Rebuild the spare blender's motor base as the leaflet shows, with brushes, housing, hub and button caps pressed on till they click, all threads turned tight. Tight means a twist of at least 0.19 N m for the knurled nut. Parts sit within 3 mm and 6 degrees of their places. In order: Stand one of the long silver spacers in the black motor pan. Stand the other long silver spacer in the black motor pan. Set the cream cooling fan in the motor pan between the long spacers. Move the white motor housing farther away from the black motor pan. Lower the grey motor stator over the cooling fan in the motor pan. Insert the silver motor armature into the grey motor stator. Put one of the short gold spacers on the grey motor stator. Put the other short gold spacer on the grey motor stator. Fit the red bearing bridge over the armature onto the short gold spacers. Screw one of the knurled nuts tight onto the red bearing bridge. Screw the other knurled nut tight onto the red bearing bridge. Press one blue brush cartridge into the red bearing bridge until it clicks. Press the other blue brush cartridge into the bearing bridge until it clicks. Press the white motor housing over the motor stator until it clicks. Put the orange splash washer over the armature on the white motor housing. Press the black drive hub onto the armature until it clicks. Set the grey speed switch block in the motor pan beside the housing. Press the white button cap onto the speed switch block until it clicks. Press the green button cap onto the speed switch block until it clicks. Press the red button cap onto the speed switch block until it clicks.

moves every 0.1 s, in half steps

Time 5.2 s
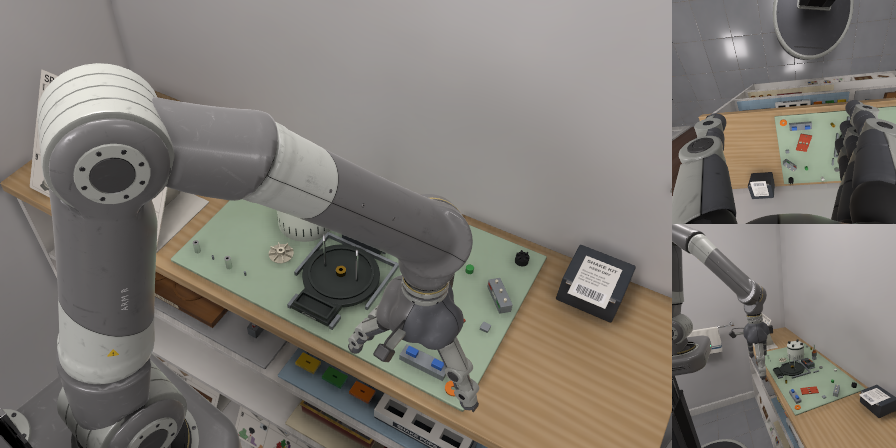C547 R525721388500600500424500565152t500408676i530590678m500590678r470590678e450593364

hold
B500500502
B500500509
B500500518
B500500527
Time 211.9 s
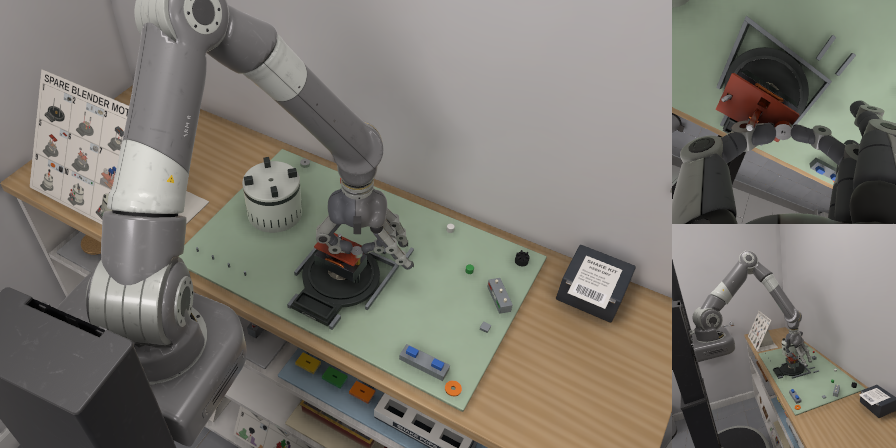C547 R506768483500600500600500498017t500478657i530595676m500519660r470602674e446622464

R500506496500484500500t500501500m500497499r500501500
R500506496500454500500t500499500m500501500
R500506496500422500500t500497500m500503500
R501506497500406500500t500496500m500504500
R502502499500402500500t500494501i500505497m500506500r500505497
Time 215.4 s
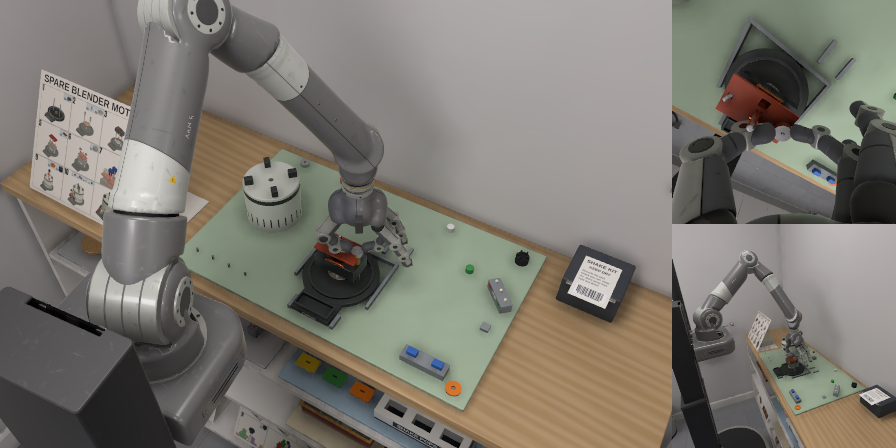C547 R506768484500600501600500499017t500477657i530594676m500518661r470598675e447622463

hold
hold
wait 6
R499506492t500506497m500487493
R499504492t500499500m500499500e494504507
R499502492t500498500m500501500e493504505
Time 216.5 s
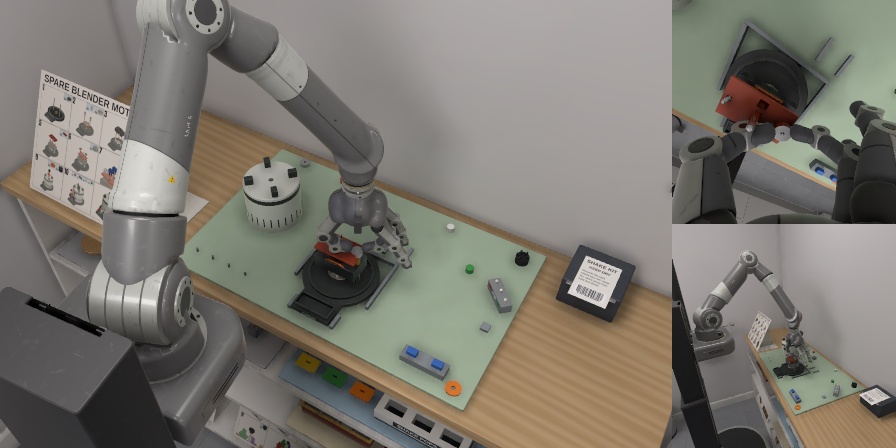C547 R506768484500600501600500497017t500477657i530594676m500517661r470598675e446622464

R498498490t500497500m500503500e496500500
R500482494t500496500m500505500e493490492
R500466500500494500500t500492500i500509496m500510499r500508496e487480483
R494444513497474499500t500495500i500516492m500508499r500515491e481468473
R487432528497450499500t500497501i500521488e479462465
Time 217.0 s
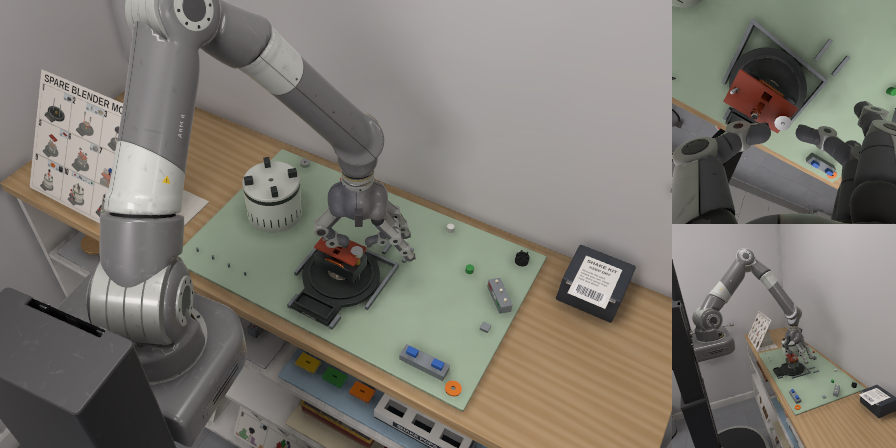C547 R505760483500600500600500505033t500471657i530602672m500526660r470606672e443618460

R480444550498432501500i500519488m500501500r500516488e482474475
R475468567496426501500i500514490r500513490
R472490581496424500500i500508493
R469504588497422499500i500504496r500505495
R465514592499424498500i500502498
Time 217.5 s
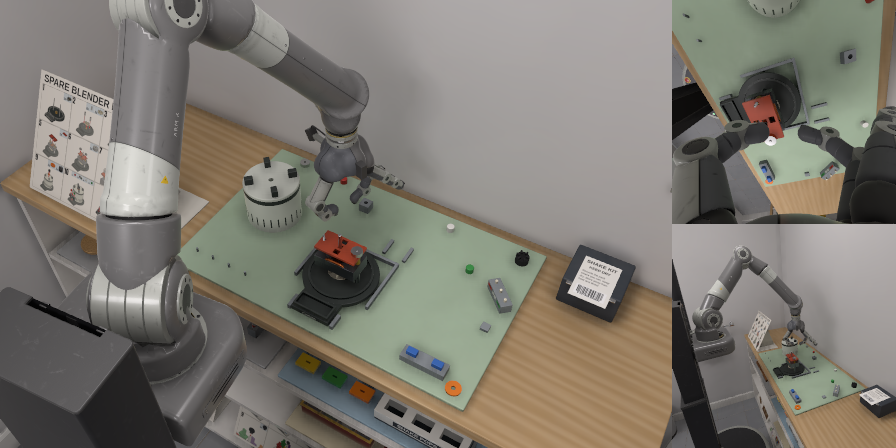C547 R498753502501600498573500568035t500470658i530621661m500528660r470623659e440616459

R467522595499424498500i500503497r500502498
R466530600499424498500i500503497
R467536602500424500500i500505496
R466540604502426499500
R467544606504426499500i500505496
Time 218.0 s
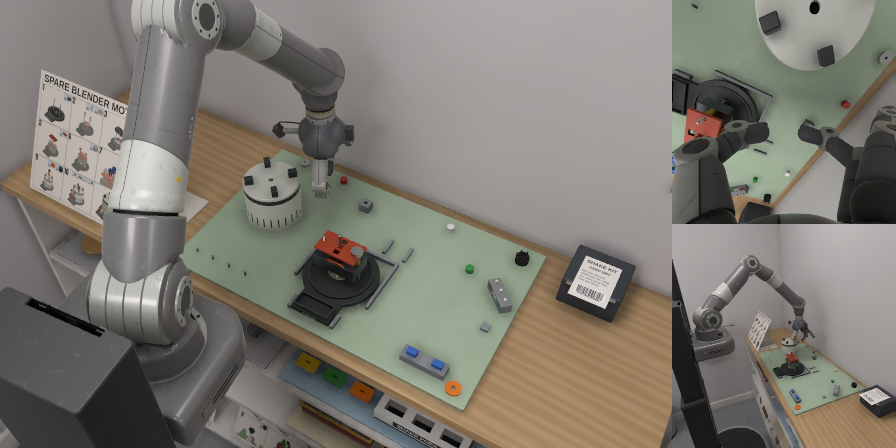C547 R490760527503600498516501599035t500470658i530620661m500527660r470625657e443628469

R465548609503424497500i500504496e509566548
R467552612503424497500i500502498e509576548
R466558615504424499500e515588548
R469560612504426499500
R472560604504432499500
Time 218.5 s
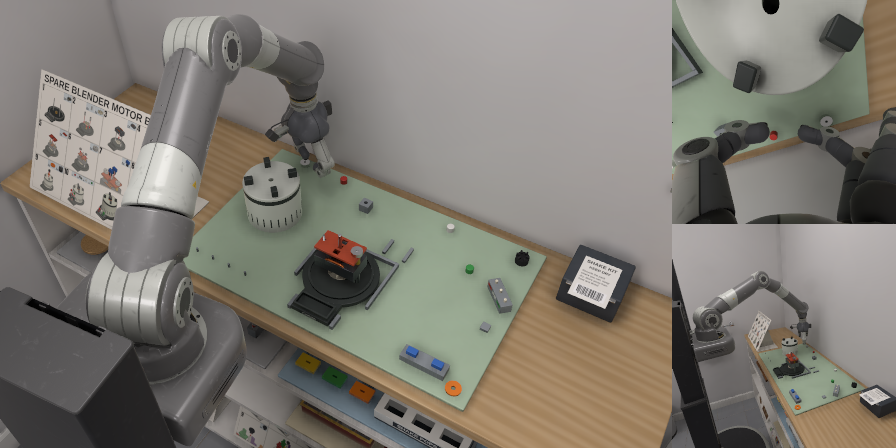C547 R480776560505600502440501580035t500470658i530625657m500527660r470625657e447651483

R476558596504438499500
R481550577504452500500
R488540555504470500500
R493530534504486500500
R496522518
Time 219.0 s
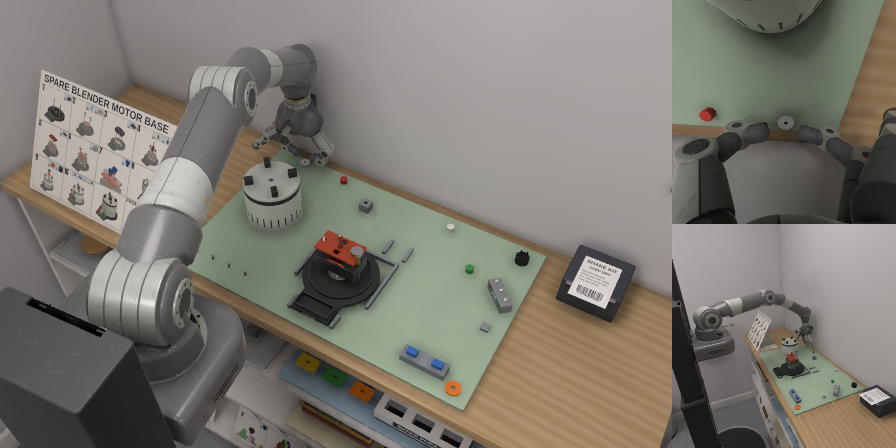C547 R475788579503600505414500551035t500470658i530625657m500527660r470625657e449677489

R499512509
hold
hold
R500500500
hold
hold
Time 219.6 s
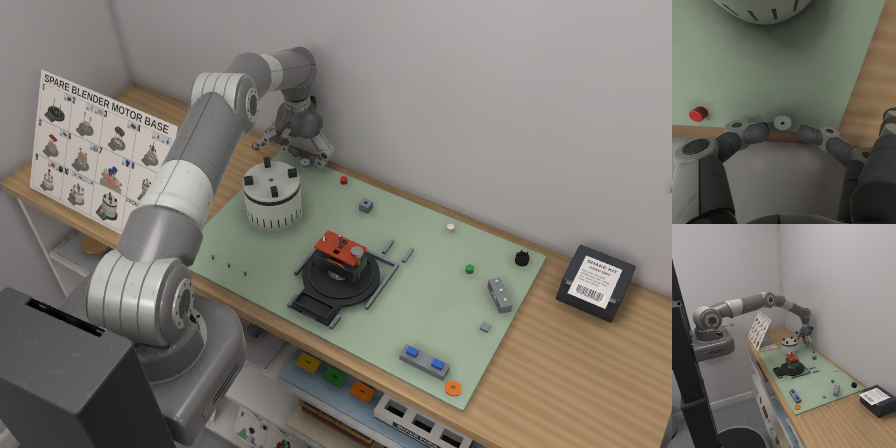C547 R475790580503600506414500551035t500470658i530625657m500527660r470625657e449679489

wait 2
R500502500
R499506498
R499508498
R500508500
R500508500
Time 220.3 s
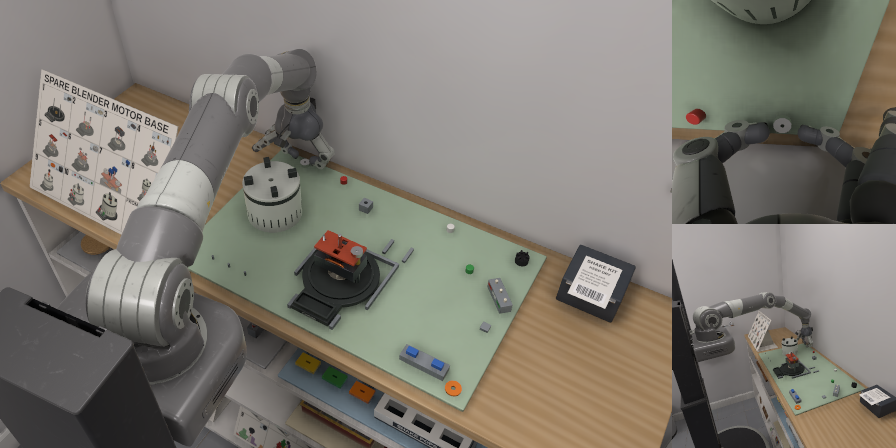C547 R474791580503600506414500551035t500470658i530625657m500527660r470625657e449680489

R500510500
R500510500
R500510500
R500510500
R500510500
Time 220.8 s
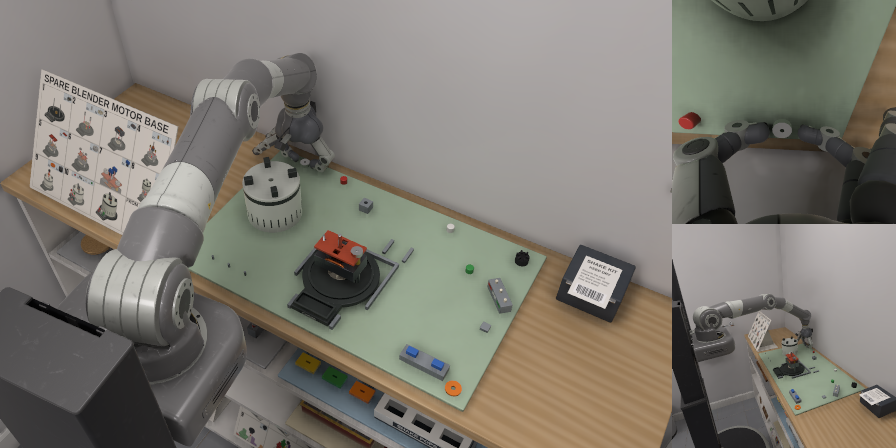C547 R474794580503600506414500551035t500470658i530625657m500527660r470625657e450683490

hold
hold
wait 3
Rt500505500m500495500
hold
Rt500505500m500495500
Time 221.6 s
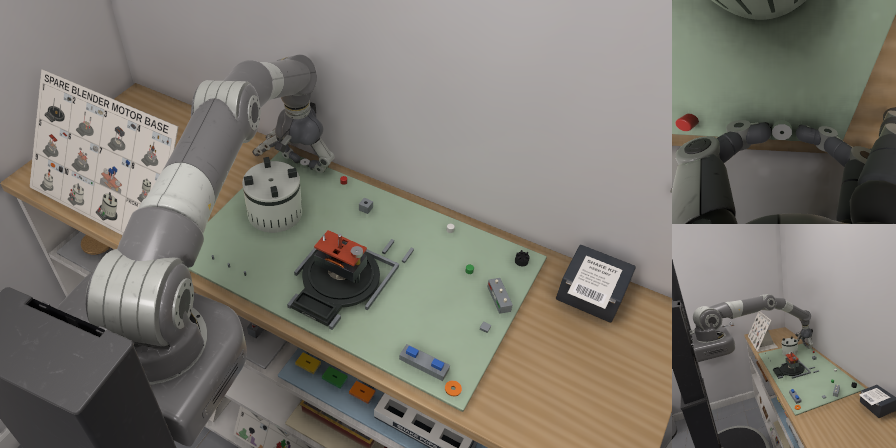C547 R474795580503600506414500551028t500473658i530625657m500524660r470625657e450683490

Rt500503500m500495500
Rt500503500m500495500
Rt500503500m500495500
Rt500500499m500498499
Rt500502498i500495504m500495497r500495504
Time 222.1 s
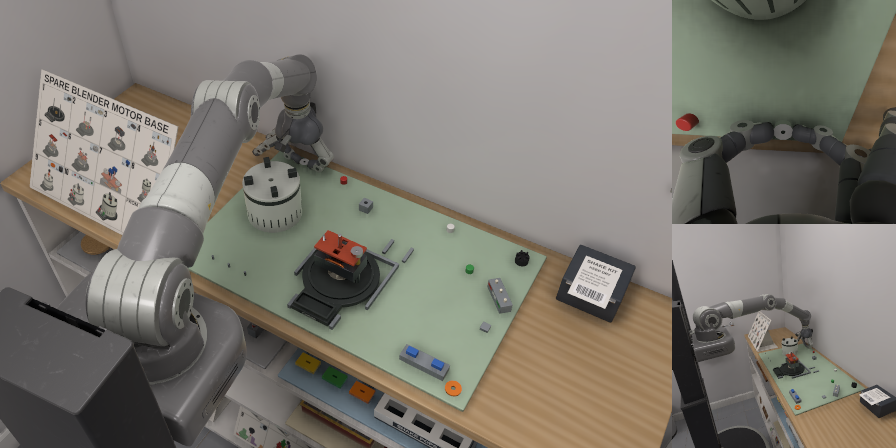C547 R474795580503600506414500551022t500475659i530625657m500520661r470625657e450683490

Rt500504497i500493506m500491495r500493506
Ri500493506r500493506
Rt500506497i500492506m500491496r500492506
Rt500506498i500492506r500492506
Ri500492506r500492506
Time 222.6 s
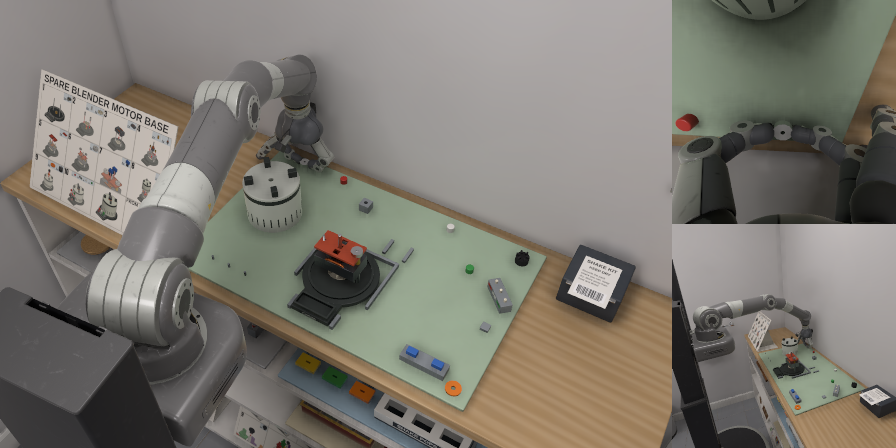C547 R474795580503600506414500551020t500476657i530614665m500519659r470614665e450683490

Ri500492505r500492505
Ri500492505r500492505
R501494497i500492505r500492505
R501488497i500492505r500492505
R502468499
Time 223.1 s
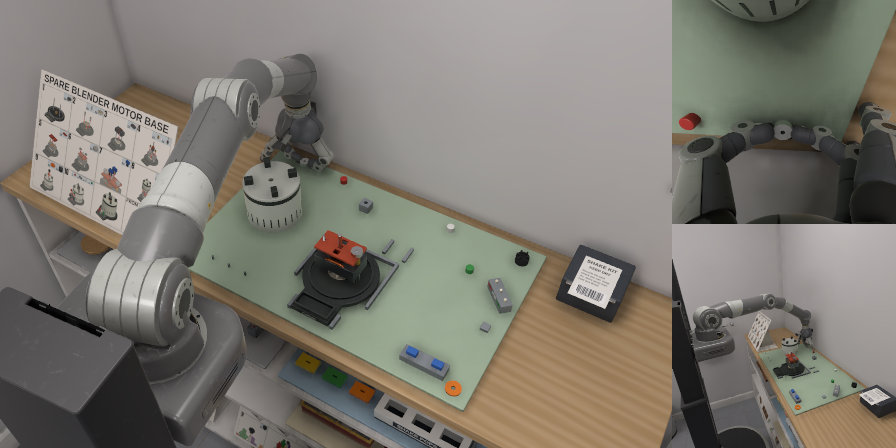C547 R475794580503600506414500551019t500476658i530603673m500519659r470602673e450681489

R501440497499502498500
R505412483500508500500
R512396464500512500500
R520392444500516500500e488376468
R525398423498518501500e484374457
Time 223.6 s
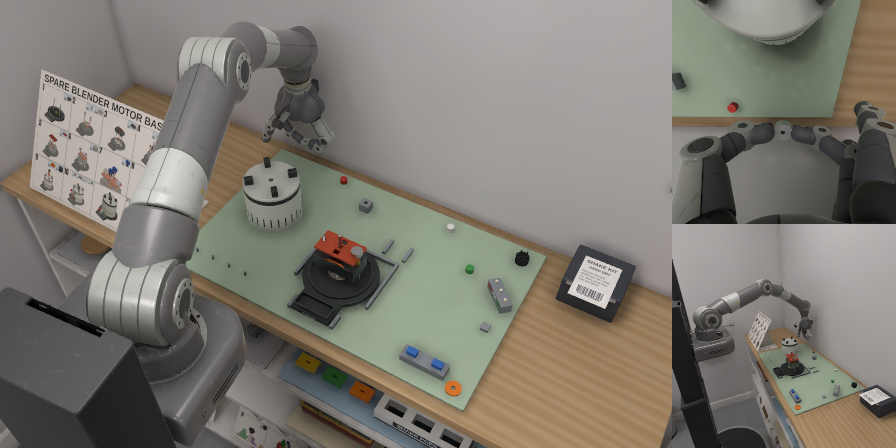C547 R477771573504600507419499558019t500476658i530600675m500519659r470599675e448656484

R527406405498520501500
R528418392498520501500
R527432381496520501500
R525446376496520500500
R521458371496520500500
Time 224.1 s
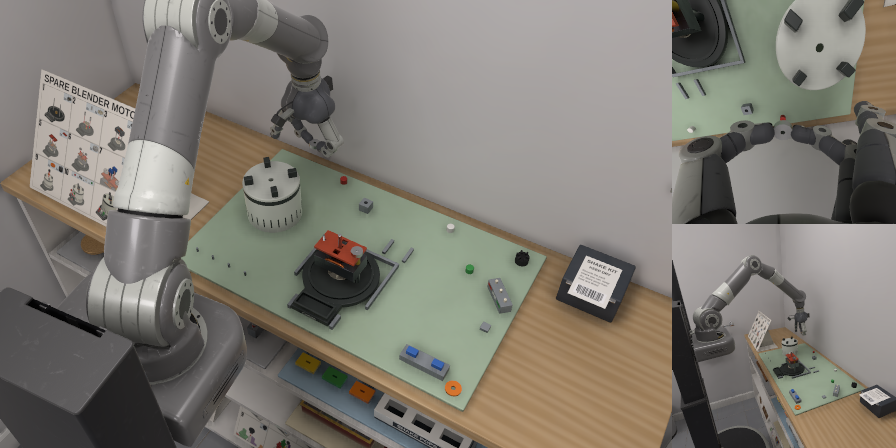C547 R484750543505600506431499572019t500476658i530600675m500519659r470599675e446624466

R517470366496520501500
R516484364498520501500
R514502363498520501500e490450438
R510522371496520501500
R505544387496518500500
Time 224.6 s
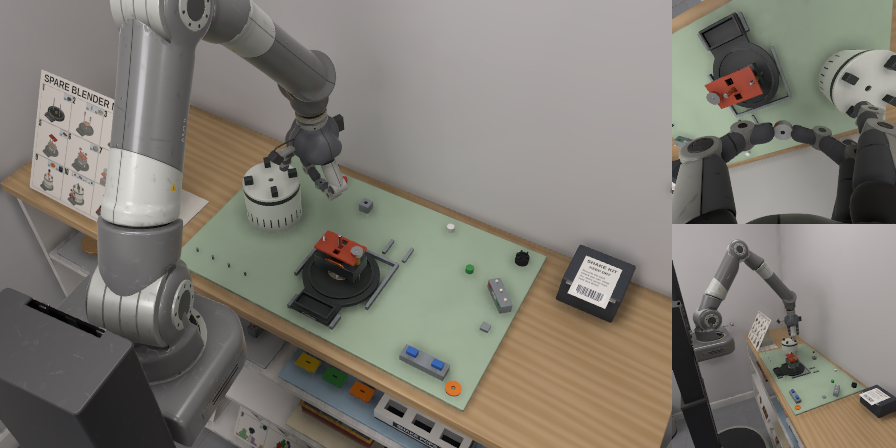C547 R488748507506600505445499584019t500476658i530600675m500519659r470599675e445608447

R506562412497514499500
R503568445498510501500
R501560474498506501500
R499542492
R499524496500502500500
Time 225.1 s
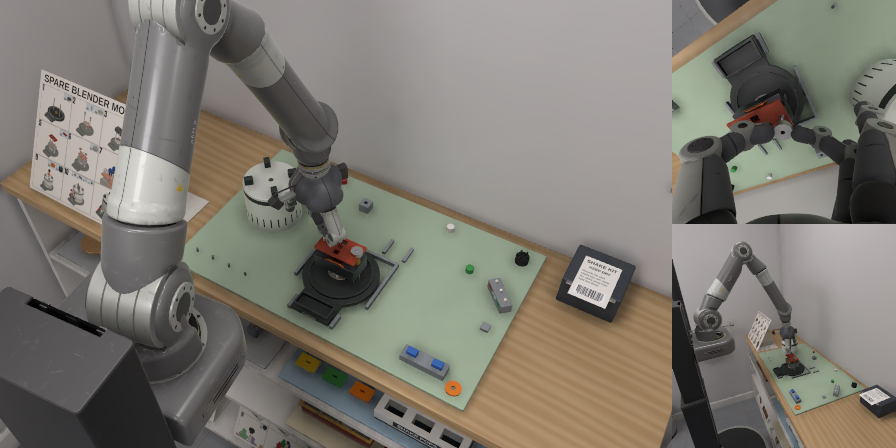C547 R489763494506600503453500588019t500476658i530600675m500519659r470599675e449611450

R499510498
hold
hold
hold
hold
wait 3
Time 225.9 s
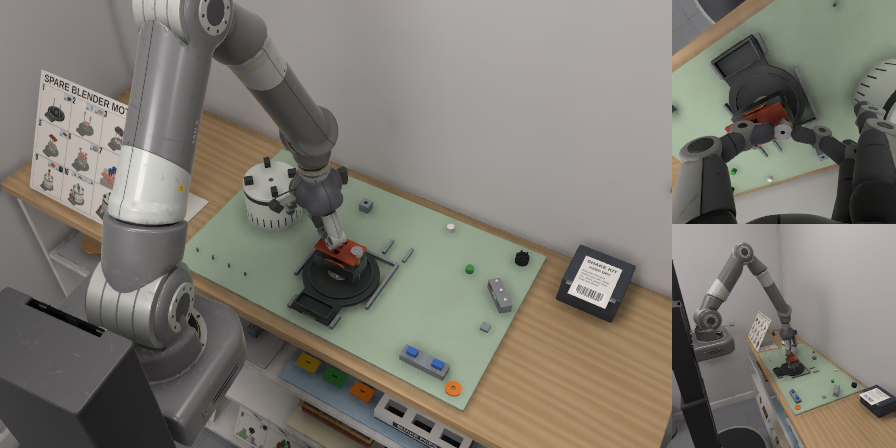C547 R489765493506600504453500588019t500476658i530600675m500519659r470599675e450612451

R500500500497500499500
hold
R500504500
R501506497
R501506497
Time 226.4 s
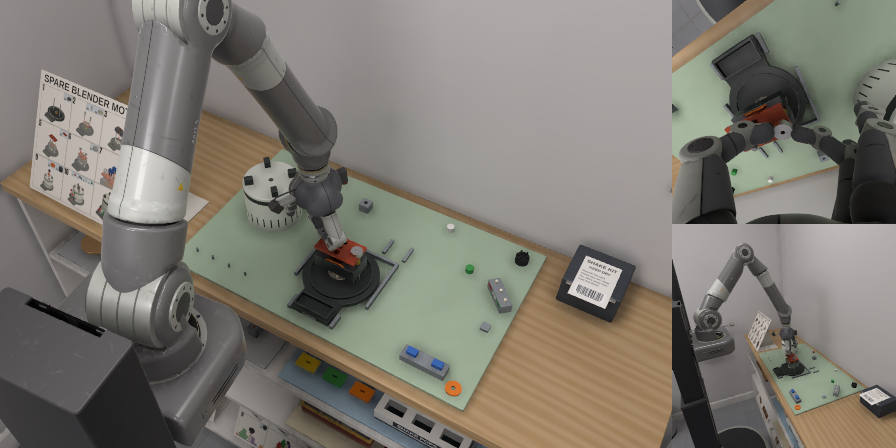C547 R489766493507600502453501588019t500476658i530600675m500519659r470599675e449613452

R500506500
R500508500
R500510500
R500510500
R500508500
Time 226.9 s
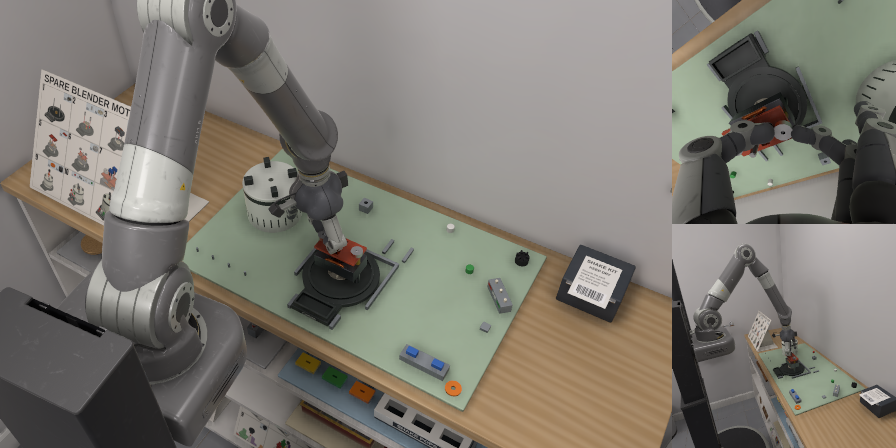C547 R489768493507600502453501588019t500476658i530600675m500519659r470599675e450614454

R500504500
hold
hold
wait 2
R499500498500546500500t500506497m500490496r500500499
R500500500500592500500m500489496
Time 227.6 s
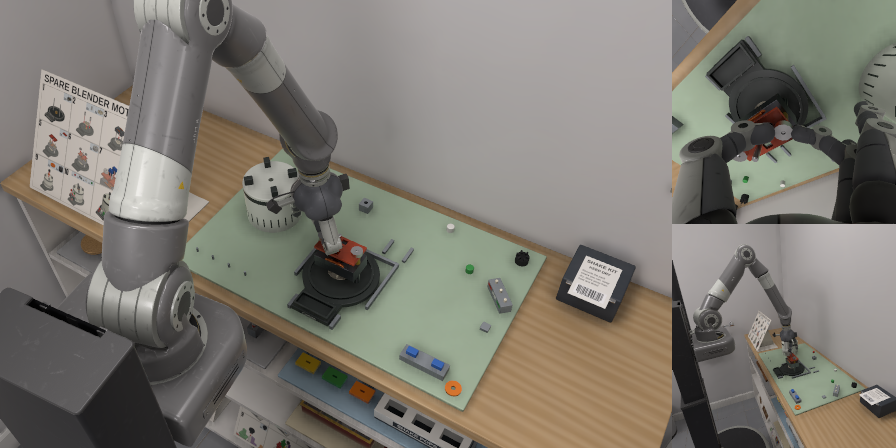C547 R489768493507600501475501597019t500477657i530600675m500519660r470598675e449615455

R500502500500608500500t500506497r500499500
R502500499500610500500r500496501e449522536
R502500499500610500500
R500500500500608500500
R500500500500608500500
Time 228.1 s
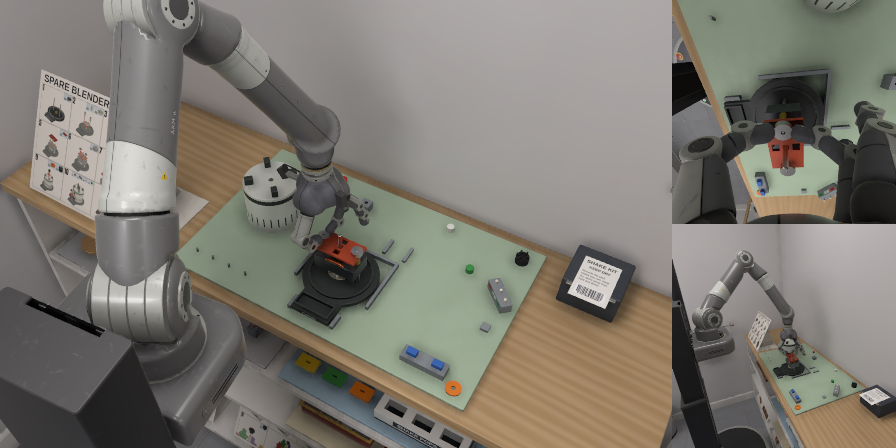C547 R489768493504600495572501569019t500477657i530600675m500518660r470594676e436620464

R502502499500600500500
R500500500500562500500e475520518
hold
hold
hold
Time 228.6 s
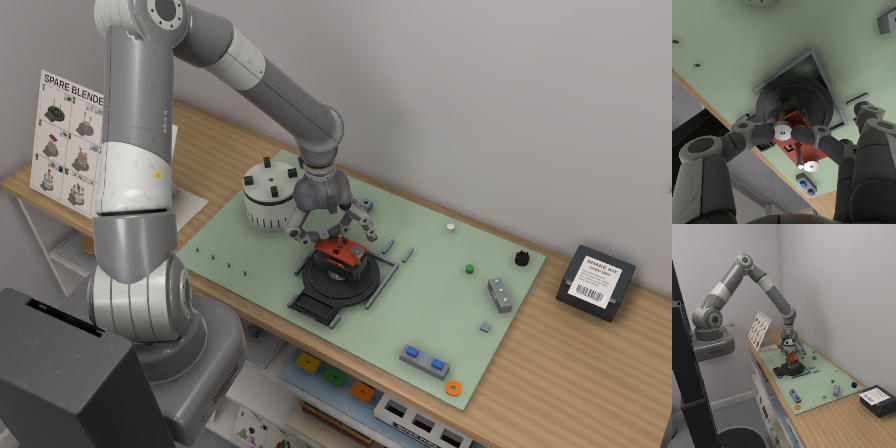C547 R489768493501600494593501537019t500477657i530600675m500518660r470594676e431624468

R500502500500546500500t500503499m500494498
R502502499500584500500t500501500m500499500
R500500500500556500500t500499500m500501500
R500500500500504500500t500497500m500503500
R500502500502450499500t500496500m500504500
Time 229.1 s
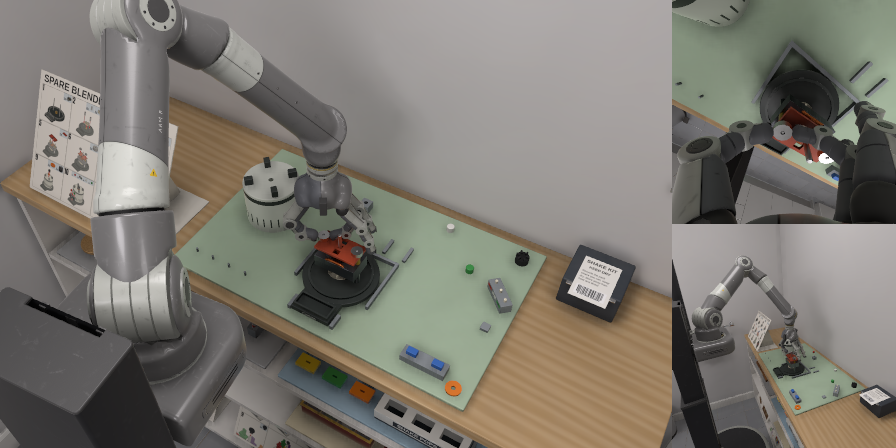C547 R489768493500600494600501508023t500474658i530600675m500521660r470595675e428627470

R500502500503412501500t500496500i500502499m500505500r500501500
R500500500503396501500i500503498r500503499
R500498500503394501500t500499500i500513492r500514493
R498498501503394501500t500501500i500517488r500517491e543474471
R498498501503394503500i500517488r500516490
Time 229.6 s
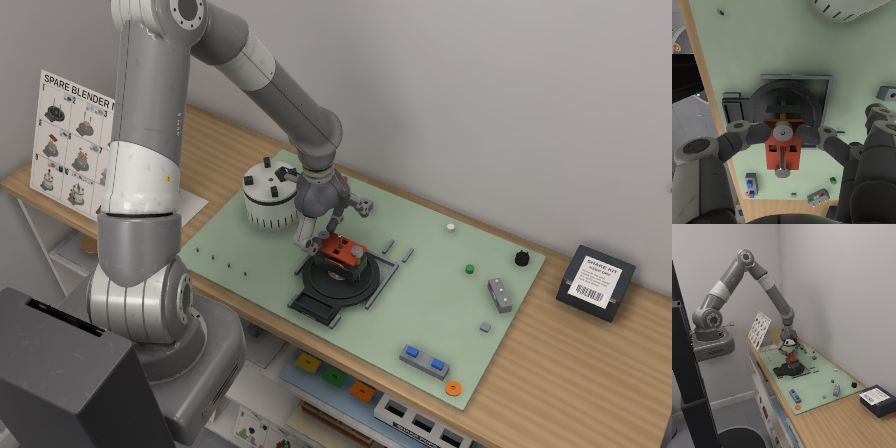C547 R489768493503600498548501588030t500472658i530613666m500525660r470610669e439619462

R498500501501394504500i500512490r500515489
R502500499501394504500i500508494r500512491
R500500500500394504500i500505496r500509493e546490475
R500500500500402504500
R498498501501440502500
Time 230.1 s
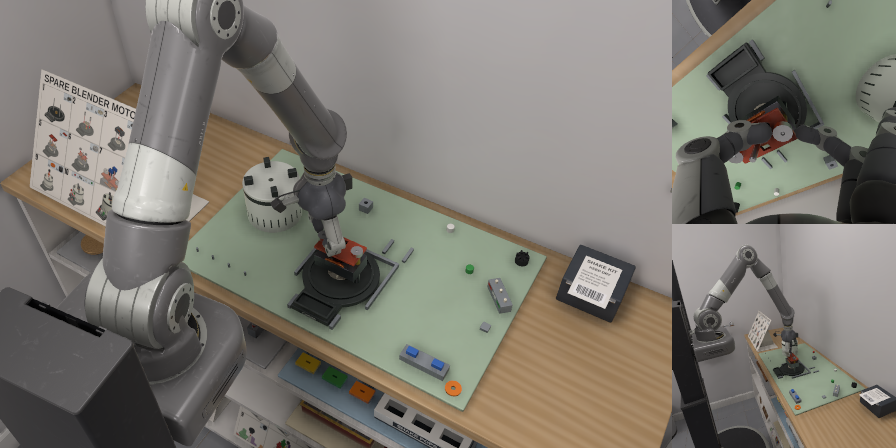C547 R488768493500600500455500589029t500473658i530625657m500525660r470624658e452616455

R500498500r500501499
hold
hold
hold
R502500499
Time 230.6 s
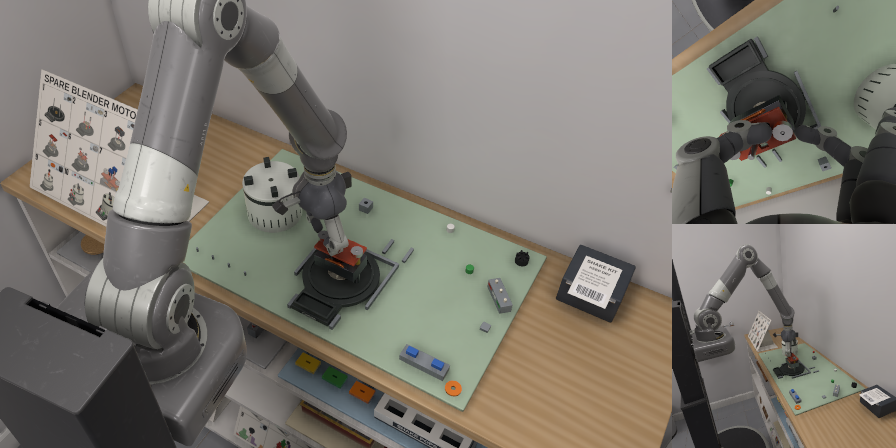C547 R488768493500600500453500588029t500473658i530625657m500525660r470624657e453615454

hold
hold
Rt500504500m500495499
Rt500505500
Rm500495500
Rt500500501m500495500
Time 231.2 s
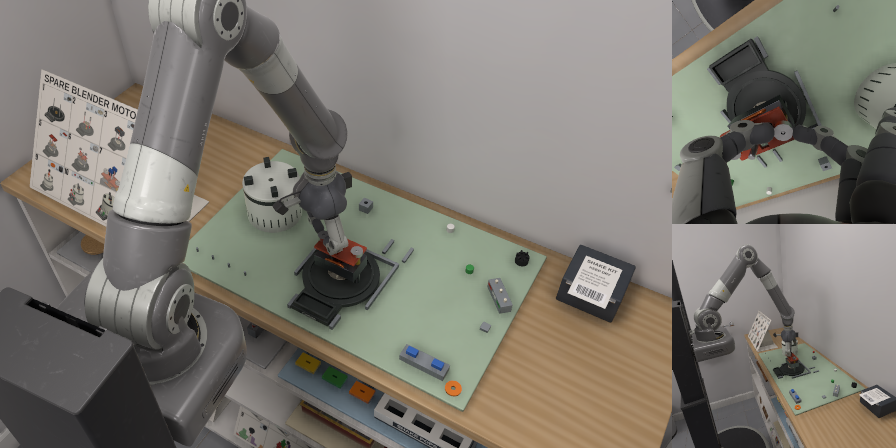C547 R489768493500600500453500588022t500476658i530625657m500521660r470624657e454615454

Rt500498500m500500501
Rt500502499i500499501m500496498r500498502
Rt500506497i500495504m500491495r500493506
Rt500508496i500491507m500488493
R500500500500506500500i500492506r500492506
R500500500500546500500t500508497i500492506m500488495r500492506
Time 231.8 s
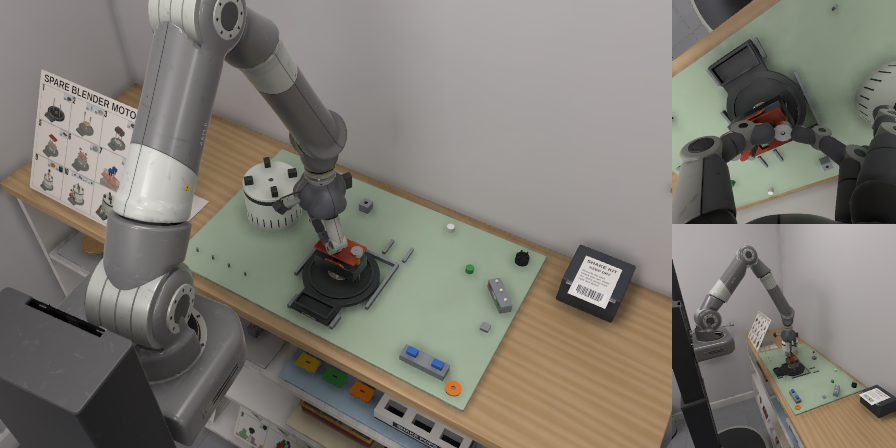C547 R489769493500600500459500591018t500477657i530616664m500518659r470616664e453615454

R500498500500588500500i500492505m500488495r500492506
R500498500500606500500i500492505r500492505e458510524
R502500499500608500500i500492505r500492505
R500500500500608500500i500492505r500492505
R500500500500608500500i500492505r500492505
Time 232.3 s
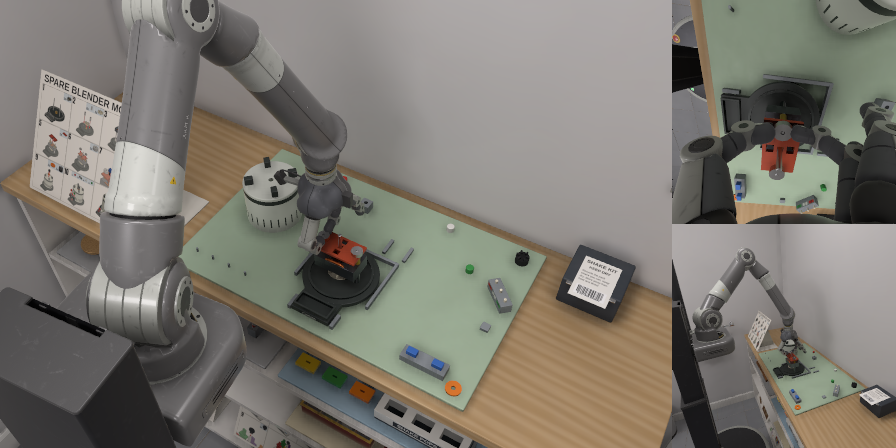C547 R489768493500600500556500583018t500477657i530604672m500518659r470604672e443618460

R502500499500608500500i500491504r500493504
R500500500500602500500e454520525
R501500502500562500500i500495502
hold
hold
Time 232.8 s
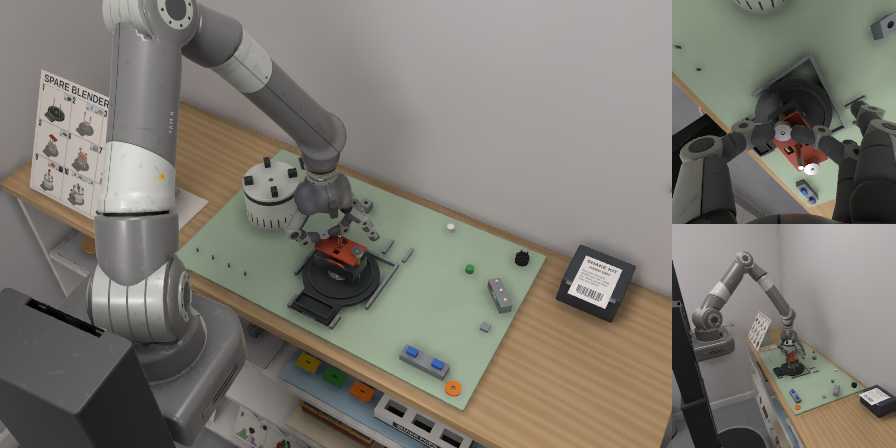C547 R489768493500600500593500537018t500477658i530595676m500518659r470599675e435622465

R501500502500498500500
R500500500499506498500t500506497m500491496r500499500
R500500500500544500500t500502499m500497499
R500500500500578500500t500499500m500501500r500501500
R502500499500554500500t500498500m500502500r500501500
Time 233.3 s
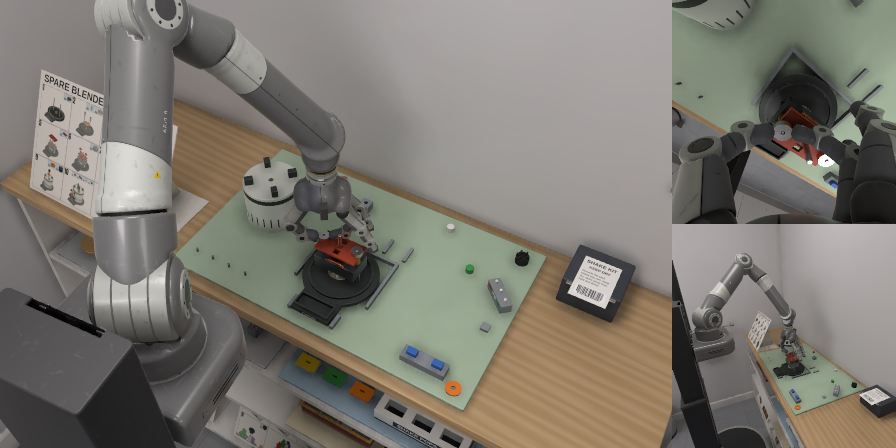C547 R489768493500600500600500501021t500476658i530595676m500520660r470599675e431623467

R501500502500502500500t500497500m500503500
R503500501498450501500t500496500m500503499
R502500499500412500500t500496500
R500500500500396500500m500502500
R498500501500392500500t500499500i500509496m500502500r500507496e537482480
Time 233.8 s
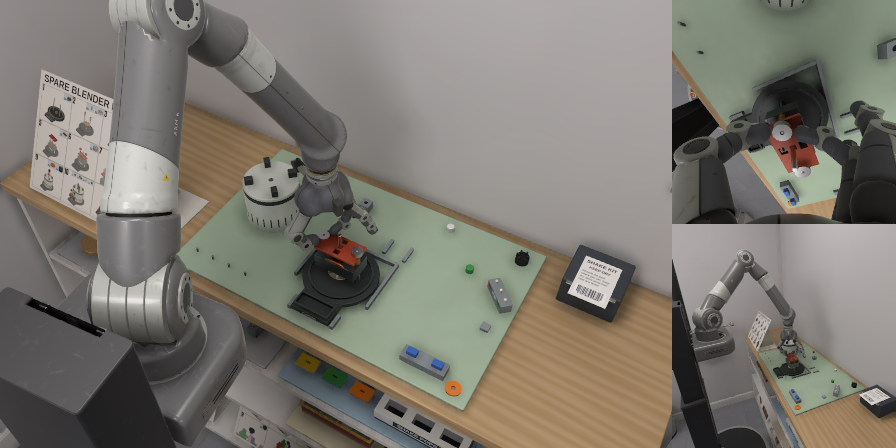C547 R489768493500600500579500562028t500472658i530595676m500523659r470599675e438620463

R498500501500394500500t500501500i500519490r500514491
R498500501500394500500i500520488m500502500r500515490
R500498500500394500500i500516489r500515490
R499498498498394501500i500512491r500513490
R500500500498396501500i500508493r500509493
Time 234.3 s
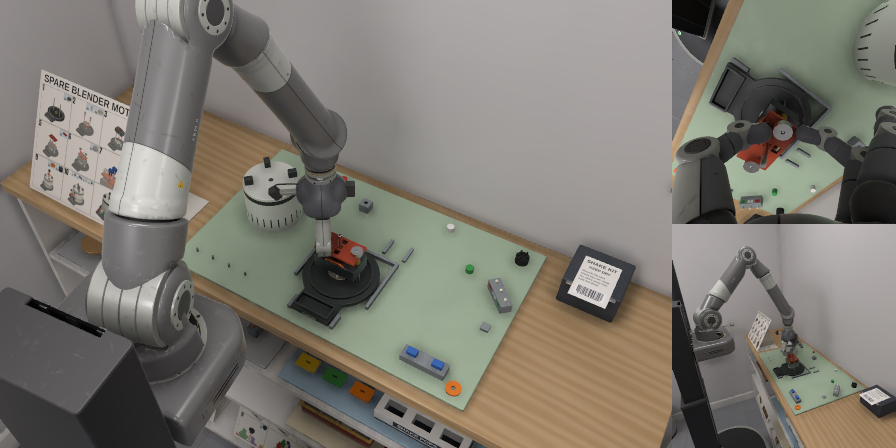C547 R489768493500600500498500600029t500473657i530619662m500525660r470620661e449616457

R498500501501404502500i500505496r500504496
R500500500501440502500r500505496
R501500497500480500500i500502498
R498500501
Rr500501499
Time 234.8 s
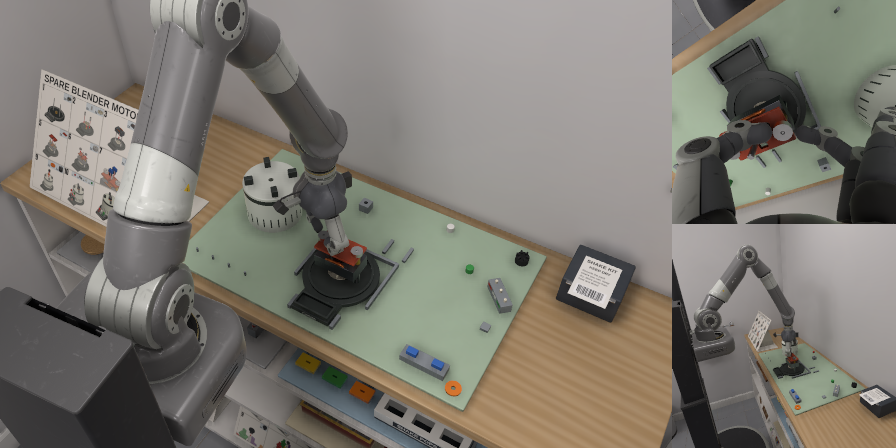C547 R488768493500600500452500588029t500473658i530622660m500525660r470625657e454615454

Ri500504497
hold
Rt500505500i500503497m500496500
hold
Rm500496500
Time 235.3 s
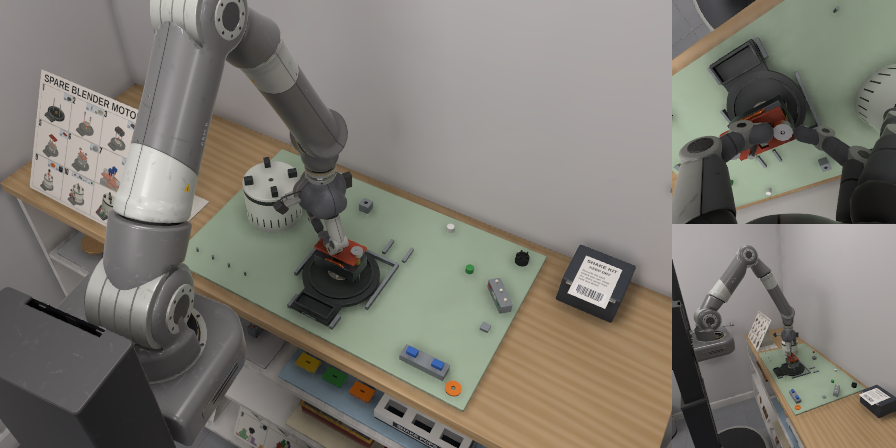C547 R489768493500600500453500588024t500475658i530625657m500522659r470625657e454615454

Rt500498500m500496500
Rm500496501
Rt500501499i500499501m500498499r500499501
Rt500506498i500494505m500495497r500495504
Rt500509496i500493506m500491494r500493506
